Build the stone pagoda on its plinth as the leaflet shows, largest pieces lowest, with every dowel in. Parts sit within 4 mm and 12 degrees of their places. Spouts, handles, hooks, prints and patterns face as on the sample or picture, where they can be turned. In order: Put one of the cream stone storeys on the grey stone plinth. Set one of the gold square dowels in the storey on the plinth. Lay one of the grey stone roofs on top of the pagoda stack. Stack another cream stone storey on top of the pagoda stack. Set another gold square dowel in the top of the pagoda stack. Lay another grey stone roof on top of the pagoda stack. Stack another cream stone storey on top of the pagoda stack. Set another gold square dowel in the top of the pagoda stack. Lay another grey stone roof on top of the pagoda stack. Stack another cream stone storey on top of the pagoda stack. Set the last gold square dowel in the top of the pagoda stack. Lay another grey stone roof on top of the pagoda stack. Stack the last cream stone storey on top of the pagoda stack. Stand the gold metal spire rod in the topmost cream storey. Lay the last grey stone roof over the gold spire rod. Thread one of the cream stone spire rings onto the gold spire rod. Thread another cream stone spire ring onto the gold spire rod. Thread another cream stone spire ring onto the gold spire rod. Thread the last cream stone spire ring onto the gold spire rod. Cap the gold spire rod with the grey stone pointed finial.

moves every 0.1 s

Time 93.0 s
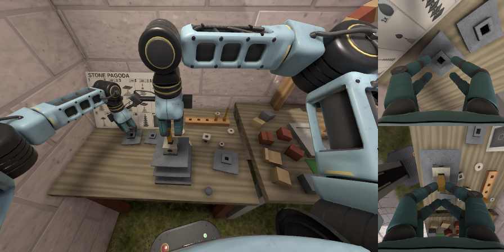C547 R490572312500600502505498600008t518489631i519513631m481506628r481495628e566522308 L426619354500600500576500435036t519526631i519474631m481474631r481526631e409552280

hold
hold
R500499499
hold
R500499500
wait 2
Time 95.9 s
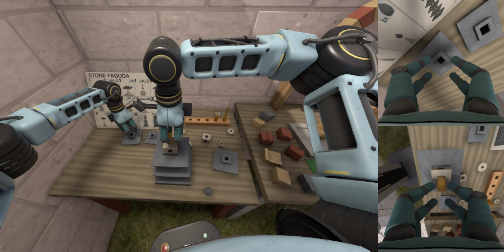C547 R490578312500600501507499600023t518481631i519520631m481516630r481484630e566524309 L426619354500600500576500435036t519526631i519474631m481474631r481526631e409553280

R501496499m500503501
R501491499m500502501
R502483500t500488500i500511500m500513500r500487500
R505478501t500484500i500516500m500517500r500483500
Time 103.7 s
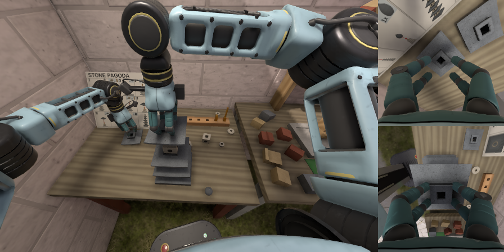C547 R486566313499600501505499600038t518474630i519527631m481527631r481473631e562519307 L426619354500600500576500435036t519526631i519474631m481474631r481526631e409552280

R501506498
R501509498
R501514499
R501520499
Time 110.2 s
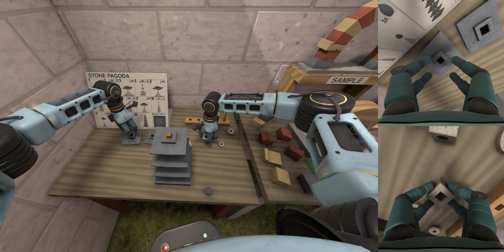C547 R524631351500600500451500587025t518479631i519520631m481520631r481479631e586554310 L426619354500600500576500435036t519526631i519474631m481474631r481526631e408553280

Rt500504500i500495500m500495500r500505500
Rt500504501i500494500m500499500r500500499
Rt500503499i500493498m500493498r500507498
Rt500510496i500483493m500482493r500518493
Rt500512494i500480490m500477490r500523490
Ri500481491m500479491r500521491
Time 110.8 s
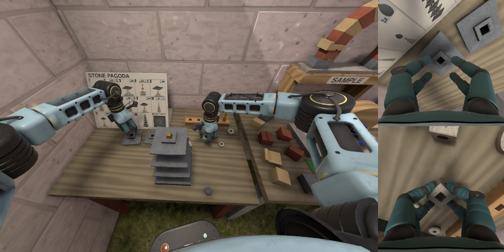C547 R524631351500600500451500587017t519483630i519516631m481517631r481482631e586554310 L426619354500600500576500435036t519526631i519474631m481474631r481526631e408553280

hold
Rt500510496
hold
R500496499
R500490499
R499477498
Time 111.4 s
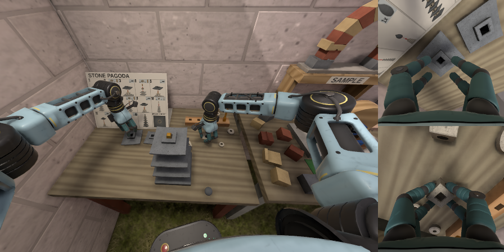C547 R524630351500600500451500587017t519483630i519516630m481517631r481482631e586553310 L426619354500600500576500435036t519526631i519474631m481474631r481526631e408553280

R497462496e501483499
R494448493
R490438489500499500500t499512496i500479491m500478490r500523490
R486433485500498499500t499514495i500477489m500475488r500526488
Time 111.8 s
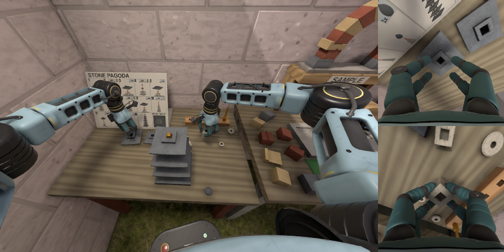C547 R523616349500600501451499587017t519483630i519516630m481517631r481482631e587547309 L426619354500600500576500435036t519526631i519474631m481474631r481526631e408552280

R483431482500497499500t499515494i500474487m500472486r500528486
R480432479500496499500e490474500
R478433477500495500500e487472500
R476434475500495500500e483471500
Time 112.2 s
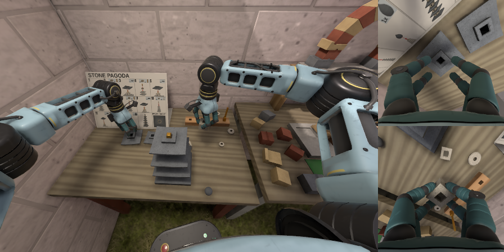C547 R517594344500600501448499585016t519483630i519516630m481517631r481482631e586539309 L426619354500600500576500435036t519526631i519474631m481474631r481526631e408553280

R474435473499495500500e480471500
R471439470499495500500e477473500
R467443466500495500500e473473500
R462451461500494500500e469475500
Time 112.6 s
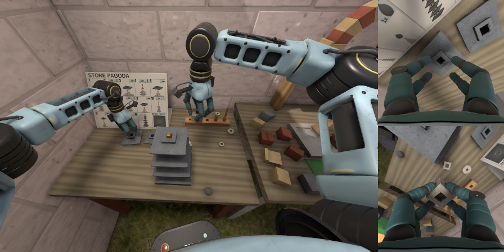C547 R508574335500600501443499582016t519483630i519516630m481517631r481482631e579530308 L426619354500600500576500435036t519526631i519474631m481474631r481526631e409553280

R458460457500493500500e465477500
R457472455500492500500e463481500
R459483457500491500500e464486500
R464493462500492500500e468491500
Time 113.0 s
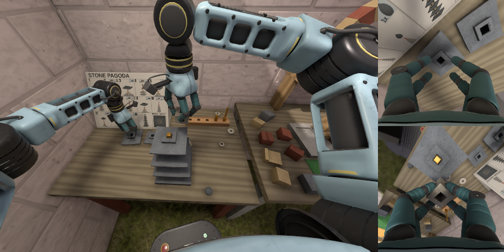C547 R495563322501600501436499577016t519483630i519516630m481517631r481482631e569523308 L426619354500600500576500435036t519526631i519474631m481474631r481526631e409553280

R470501468
R478508476
R487513485
R494513493
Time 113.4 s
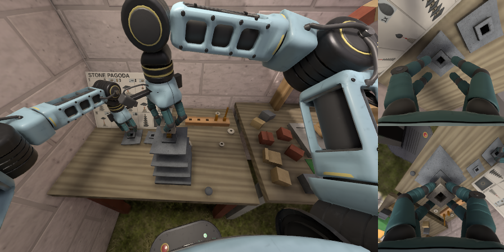C547 R486565313501600502433499574016t519483630i519516630m481517631r481482631e562521309 L426619354500600500576500435036t519526631i519474631m481474631r481526631e409552280

hold
hold
hold
hold
R501502499
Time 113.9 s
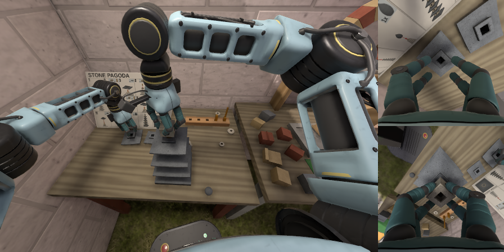C547 R486567313500600501433499574016t519483630i519516630m481517631r481482631e561522309 L426619354500600500576500435036t519526631i519474631m481474631r481526631e409552280

R501505498501500500500
R500508498
R500509499
R500510499
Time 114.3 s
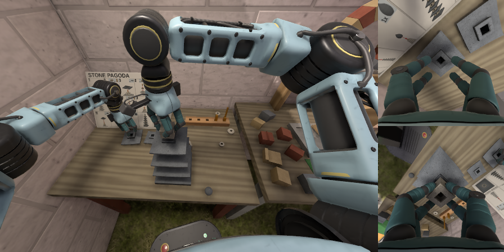C547 R485569313500600502433499574016t519483630i519516630m481517631r481482631e561523309 L426619354500600500576500435036t519526631i519474631m481474631r481526631e409552280

R501511499
R501508499
hold
hold
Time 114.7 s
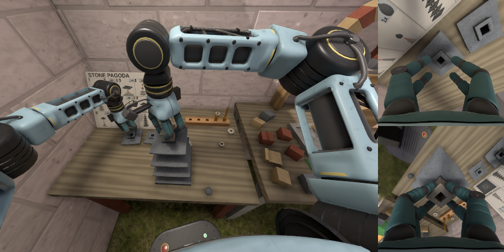C547 R486572313500600502433499574016t519483630i519516630m481517631r481482631e562524310 L426619354500600500576500435036t519526631i519474631m481474631r481526631e409552280

hold
Rt500507497i501487494m501485494r501515494
Rt500499500i500499500m500499500r500499500
Rt500498500i500502500m500502500r500498500
Rt500496500i500504500m500504500r500496500
R501501499t500493501i500508500m500508500r500494500
Rt499491501i500509500m500509500r500493500
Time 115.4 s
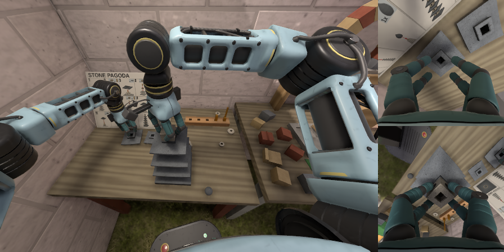C547 R486572313500600502433499574029t519477630i519522631m481523631r481477631e561524310 L426619354500600500576500435036t519526631i519474631m481474631r481526631e409552280

Rt499495501m500506500r500495500
Ri500503500r500498500
R500496499m500500499
R500489499m500499500
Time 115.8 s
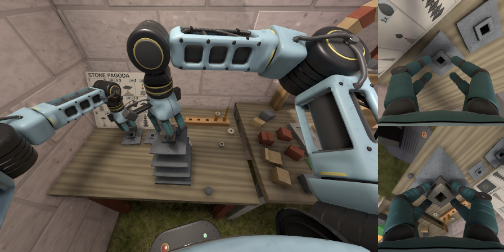C547 R486572313500600502433499574037t518474631i519527631m481527631r481473631e562524310 L426619354500600500576500435036t519526631i519474631m481474631r481526631e409552280

R501479500
R502467501e497487494
R508460507e501485492
R515458515
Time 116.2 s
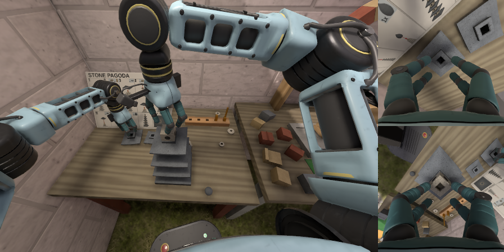C547 R486564313500600502433499574037t518474631i519527631m481526631r481473631e561521308 L426619354500600500576500435036t519526631i519474631m481474631r481526631e409552280

R522466523500502500500t500504500i500496500m500495500r500505500
R526480528500505500500
R529495532500511500500t500504500i500496500m500495500
R533508537500516500500t500504500i500496500r500504500
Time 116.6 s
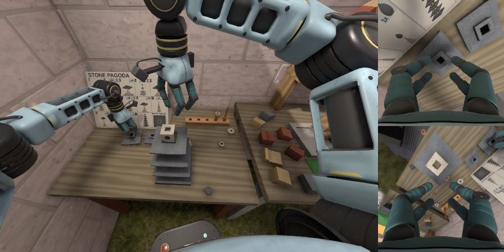C547 R495556323500600502438499579029t518478631i519523631m481521631r481478631e566520307 L426619354500600500576500435036t519526631i519474631m481474631r481526631e409552280

R538517542500519499500t500504499i500493498m500493498r500507498
R541524546500519500500t500502500i500498500m500499500r500502500e527515502
R544528549500518500500t500505499i500493498m500492498r500507498e527516501
R545530550500517500500t500499501i500502501m500501501r500498501
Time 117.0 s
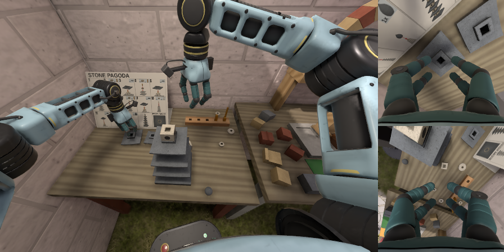C547 R508563338500600501456499590019t518482630i519518630m481516630r481483630e575524308 L426619354500600500576500435036t519526631i519474631m481474631r481526631e409552280

R545530550500517500500i500501501m500502501
R544531550500517500500
R544531550501517500500
R544531550501516499500
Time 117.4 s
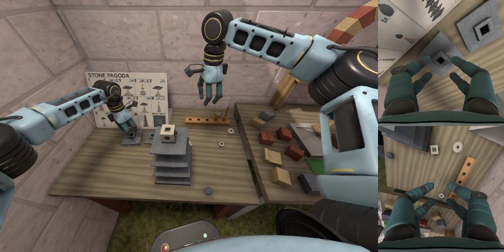C547 R522573355500600500474500597024t518480631i519520631m481519631r481480631e581531308 L426619354500600500576500435036t519526631i519474631m481474631r481526631e408552280

R544531549501517499500m500501500e504515503
R543532548501519500500e499515506
R539533544501520500500e496514506
R533533537501518500500
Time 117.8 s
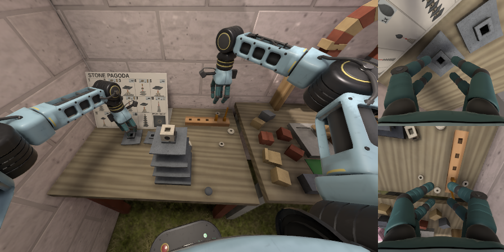C547 R535584370500600499495501600024t518480631i519520631m481520631r481480631e582536309 L426619354500600500576500435036t519526631i519474631m481474631r481526631e408552280

R529536532501514500500
R526542529
R522550526
R517556520
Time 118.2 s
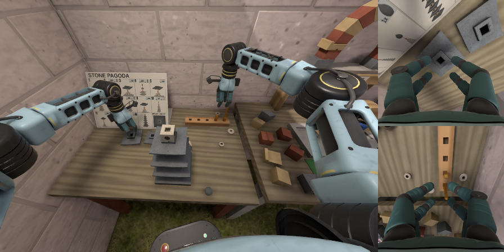C547 R543596379499600499504501600024t518480631i519520631m481520631r481480631e580542312 L426619354500600500576500435036t519526631i519474631m481474631r481526631e408552280

R511552513
R505541506
R501526502
R500513499
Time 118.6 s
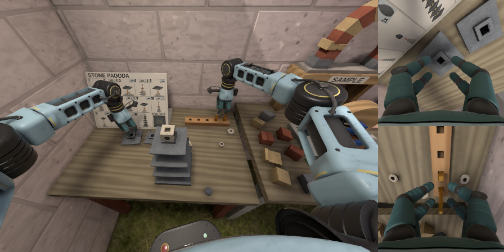C547 R546611382500600500504500600024t518480631i519520631m481520631r481480631e579549313 L426619354500600500576500435036t519526631i519474631m481474631r481526631e408552280

hold
hold
hold
R499507499e494502503
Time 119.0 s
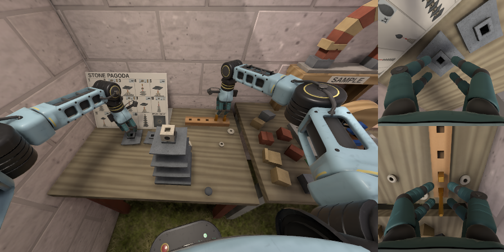C547 R546612382500600500504500600024t518480631i519520631m481520631r481480631e579550313 L426619354500600500576500435036t519526631i519474631m481474631r481526631e408552280

R499515499e493503503
R499523499e492508504
R500526499t500505500i500495500m500495500r500506500
R500522499r500510500
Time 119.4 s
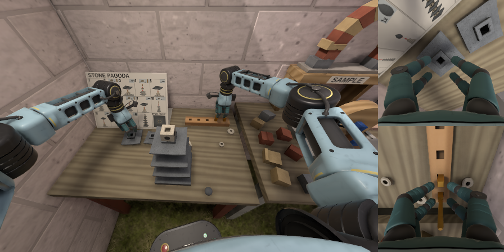C547 R546619383500600500504500600020t518482631i519518631m481518631r481482631e578551313 L426619354500600500576500435036t519526631i519474631m481474631r481526631e408552280

R500516499t500506500m500495500r500505500
Rt500506500i500495500m500495500r500505500
Rt500505500i500495500m500495500r500503500
R500500498t500501500
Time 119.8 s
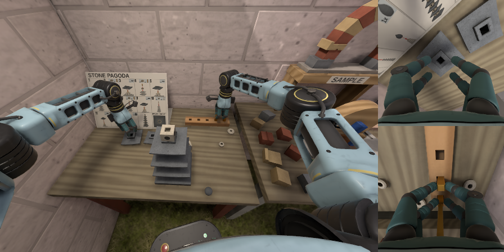C547 R546622383500600500504500600011t518487632i519514631m481512631r481489631e577553314 L426619354500600500576500435036t519526631i519474631m481474631r481526631e408552280

Rt500507497i500491496m500491496r500509496
Rt500513493i500482491m500483491r500517491
Rt500514493i500481490m500483491r500517491
Rt500513495i500481492m500488494r500513494
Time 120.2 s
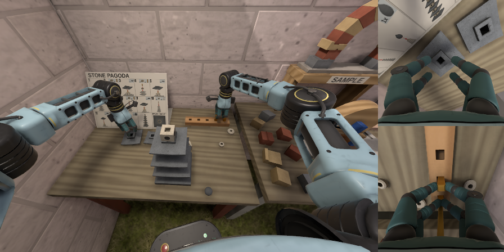C547 R546622383500600500504500600008t518489630i519513631m481506628r481495628e577553313 L426619354500600500576500435036t519526631i519474631m481474631r481526631e408553280

Rt500513494i500480490m500487493r500513493
Rt500514494i500478489m500485492r500515492
Ri500479490m500486493r500514493
R500496499t500513494
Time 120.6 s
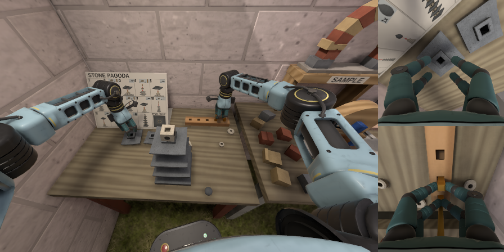C547 R546622383500600500504500600008t518489630i519513631m481506628r481495628e577553313 L426619354500600500576500435036t519526631i519474631m481474631r481526631e408552280

R500489499
R499479498
R497467495
R492456489t500512495i500480491m500487494r500512494
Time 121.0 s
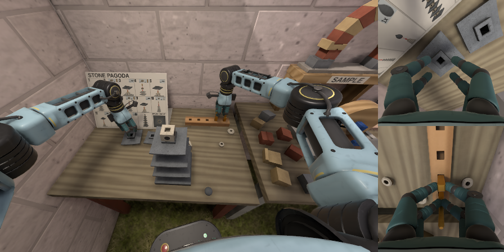C547 R545616382500600500504500600008t518489630i519513631m481506628r481495628e578551313 L426619354500600500576500435036t519526631i519474631m481474631r481526631e408552280

R486447481
R480442473e511473493
R475440467e509472493
R472441463e506472493
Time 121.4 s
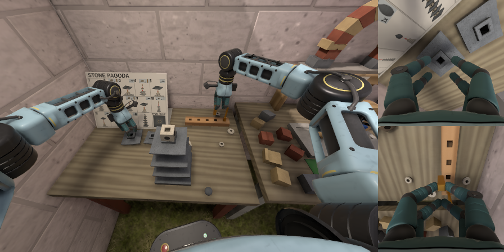C547 R539598374500600501504499600008t518489630i519513631m481506629r481495629e583543311 L426619354500600500576500435036t519526631i519474631m481474631r481526631e408552280

R471442461i500481491m500488494r500512494
R470443460m500489494r500511494
R470443460t500511495
R469443459500500500500i500482491
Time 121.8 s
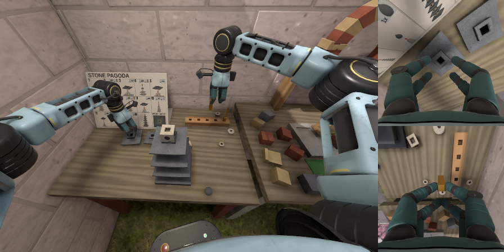C547 R530579362500600501504499600008t518489630i519513631m481506629r481495629e584535308 L426619354500600500576500435036t519526631i519474631m481474631r481526631e408553280

R469444459e489474496
R468445458
R467447457
R465450454i500481491m500488494r500512494
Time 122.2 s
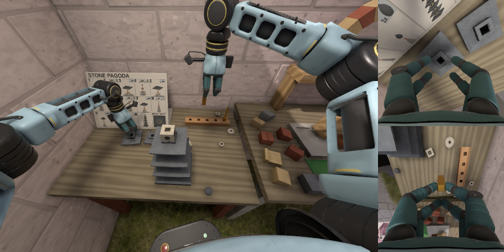C547 R520562349500600502504498600008t518488630i519513631m481506629r481495629e582527307 L426619354500600500576500435036t519526631i519474631m481474631r481526631e408553280

R463455451499501500500
R460463448
R458471445e475478495
R456482443500500500500e474480495
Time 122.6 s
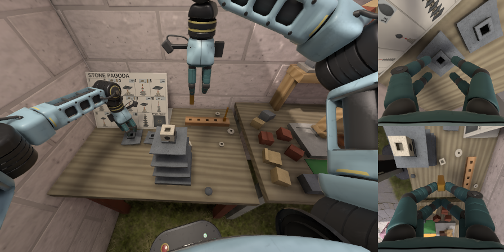C547 R507550333500600502505498600008t518488630i519513631m481506629r481495629e575520305 L426619354500600500576500435036t519526631i519474631m481474631r481526631e409552280

R455492441e473482496
R457501444500500500500e473487498
R461509450e475492499
R471514462
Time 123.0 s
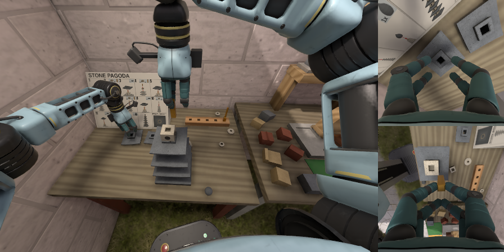C547 R493551316501600503505497600008t518488630i519513631m481506629r481495629e567514304 L426619354500600500576500435036t519526631i519474631m481474631r481526631e409553281

R482517476
R492515487
hold
hold
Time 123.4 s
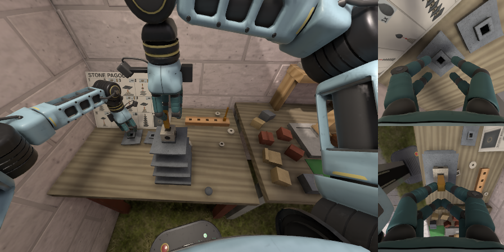C547 R490555312501600502505498600008t518488630i519513631m481506629r481495629e565515304 L426619354500600500576500435036t519526631i519474631m481474631r481526631e409552280

hold
hold
R500502499500501500500
R501505499
R501508499
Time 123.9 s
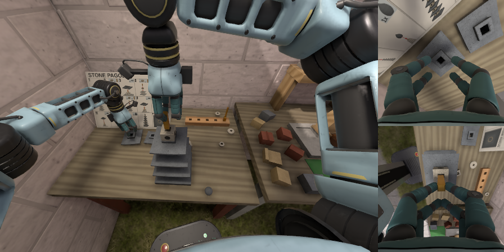C547 R490556312501600502506498600008t518488630i519513631m481506629r481495629e565515305 L426619354500600500576500435036t519526631i519474631m481474631r481526631e409552280

R501509499
R501511499501500501500
R500513499
R500510499
